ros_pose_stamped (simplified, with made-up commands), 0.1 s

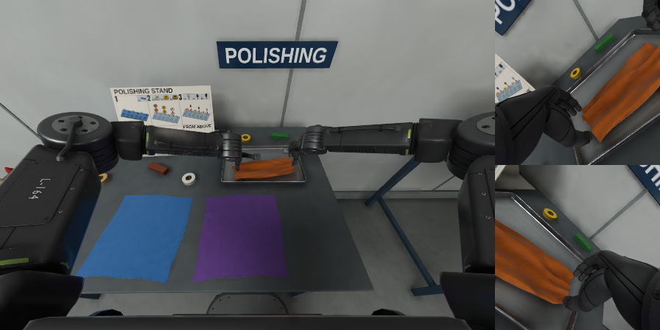R 595 -182 86, 0 0 -100, 100 1 0, 37, tips 13 14 105, 18 64 105, 4 64 106, -11 65 103, -23 67 92. L 568 37 86, 0 0 -100, -100 -1 0, 37, tips 13 -14 105, 18 -64 105, 4 -65 105, -11 -65 102, -23 -66 91. Base. Head 0 48. Camera 133 -1 566, 67 0 -74, 0 -100 0
right_pose: {position: {x: 0.5948, y: -0.1824, z: 0.0856}, orientation: {x: -0.704, y: -0.711, z: 0.000, w: 0.002}}
right_gripper: {position: 0.0372}
right_thumb: {thumb_x: 0.0127, thumb_y: 0.0142, thumb_z: 0.1048}
right_index: {index_x: 0.0175, index_y: 0.0639, index_z: 0.1053}
right_middle: {middle_x: 0.0036, middle_y: 0.0640, middle_z: 0.1055}
right_ring: {ring_x: -0.0108, ring_y: 0.0649, ring_z: 0.1025}
right_little: {little_x: -0.0228, little_y: 0.0670, little_z: 0.0920}
left_pose: {position: {x: 0.5679, y: 0.0371, z: 0.0860}, orientation: {x: -0.712, y: 0.702, z: 0.000, w: 0.001}}
left_gripper: {position: 0.0374}
left_thumb: {thumb_x: 0.0128, thumb_y: -0.0144, thumb_z: 0.1045}
left_index: {index_x: 0.0175, index_y: -0.0642, index_z: 0.1052}
left_middle: {middle_x: 0.0036, middle_y: -0.0645, middle_z: 0.1053}
left_ring: {ring_x: -0.0107, ring_y: -0.0649, ring_z: 0.1024}
left_little: {little_x: -0.0233, little_y: -0.0658, little_z: 0.0915}
base: {forward: 0.0000, left: 0.0000, turn_left: 0.000}
head: {pan: -0.001, tilt: 0.838}

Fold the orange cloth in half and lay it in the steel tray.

right_pose: {position: {x: 0.6211, y: -0.1810, z: 0.0732}, orientation: {x: -0.692, y: -0.721, z: -0.001, w: 0.001}}
right_gripper: {position: 0.0333}
right_thumb: {thumb_x: 0.0127, thumb_y: 0.0192, thumb_z: 0.1038}
right_index: {index_x: 0.0176, index_y: 0.0621, index_z: 0.1053}
right_middle: {middle_x: 0.0035, middle_y: 0.0622, middle_z: 0.1055}
right_ring: {ring_x: -0.0109, ring_y: 0.0619, ring_z: 0.1025}
right_little: {little_x: -0.0230, little_y: 0.0638, little_z: 0.0920}
left_pose: {position: {x: 0.5888, y: 0.0350, z: 0.0736}, orientation: {x: -0.729, y: 0.685, z: 0.001, w: 0.001}}
left_gripper: {position: 0.0325}
left_thumb: {thumb_x: 0.0128, thumb_y: -0.0176, thumb_z: 0.1045}
left_index: {index_x: 0.0175, index_y: -0.0621, index_z: 0.1052}
left_middle: {middle_x: 0.0036, middle_y: -0.0634, middle_z: 0.1053}
left_ring: {ring_x: -0.0108, ring_y: -0.0634, ring_z: 0.1023}
left_little: {little_x: -0.0233, little_y: -0.0653, little_z: 0.0915}
base: {forward: 0.0000, left: -0.0001, turn_left: 0.000}
